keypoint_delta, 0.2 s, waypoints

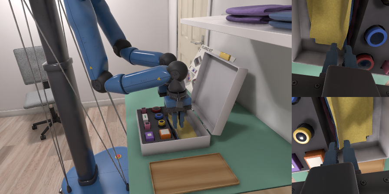R 102 433 641, 2 100 0, 99 -2 12, 15. L 84 434 784, 2 100 1, -99 2 -11, 15. Base. Camera 517, -3 43 90, 100 6 0

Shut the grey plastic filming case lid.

R507474502495500500495502500 L509474500495498500495500500 B500501500
